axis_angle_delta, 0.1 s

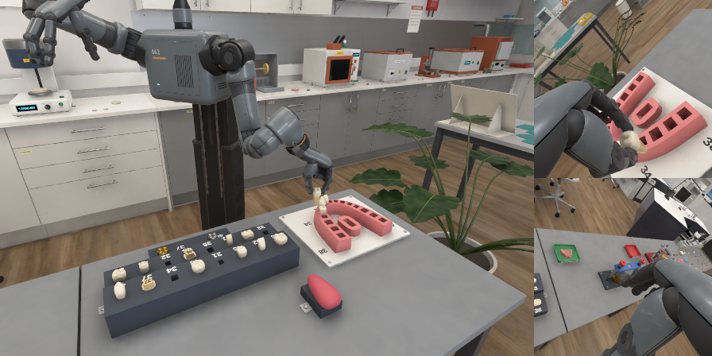R 535 67 512, 0 0 -100, 100 0 0, 96, tips 17 -13 122, 29 106 123, 6 107 125, -18 107 121. L 251 580 159, 0 0 -100, 69 -73 0, 8, tips 16 -28 124, 25 -61 125, 6 -45 64, -13 -42 57. Base. Camera 1012 770 571, -82 -37 -44, -42 91 1

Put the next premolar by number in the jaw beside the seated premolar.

right position: 0.0 0.0 0.0
left position: -2.8 1.5 -0.7; rotation: 0.00 0.00 1.00 7.8; gripper: 0.0; thumb: 0.2 -1.1 -0.3; index: -0.1 1.1 -0.4; middle: 0.0 0.0 0.0; ring: 0.0 0.1 0.0
base: 0.0 0.0 0.0
